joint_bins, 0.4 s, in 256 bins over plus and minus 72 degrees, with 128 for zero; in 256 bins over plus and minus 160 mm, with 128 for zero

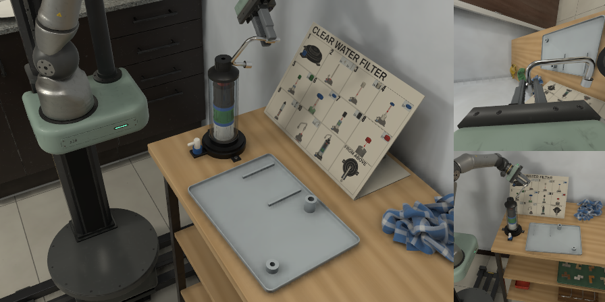R joints -47 16 22 97 -69 69 1, 427 413 363, 84 -12 -53, -55 -16 -82, 16. Torso joints 536. Base. Camera 1289 -148 906, -67 35 -65, 47 88 0

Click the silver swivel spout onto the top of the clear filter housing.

123 120 131 140 114 133 89 0 128 128 128 128
